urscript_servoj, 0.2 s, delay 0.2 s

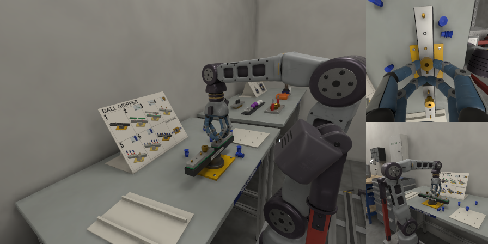R joints 13 -16 109 0 87 169, 601 -67 117, 0 0 -100, -100 3 0, 20, tips 18 -18 147, 18 18 146, -18 7 143, -18 -8 143. Torso joints 113. Base. Camera 254 590 424, 59 -75 -30, -80 -60 -8
servoj([0.2237, -0.2789, 1.9105, -0.0038, 1.5099, 2.9514])
rq_move(214)
set_thumb([0.018, -0.018, 0.147])
set_index([0.018, 0.018, 0.146])
set_middle([-0.018, 0.007, 0.143])
set_ring([-0.018, -0.008, 0.143])
set_torso([0.113])
set_base([0.000, 0.000, 0.0000])

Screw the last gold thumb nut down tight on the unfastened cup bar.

servoj([0.2254, -0.2817, 1.9141, -0.0031, 1.5125, 2.8861])
rq_move(210)
set_thumb([0.018, -0.019, 0.147])
set_index([0.018, 0.019, 0.146])
set_ring([-0.018, -0.009, 0.143])
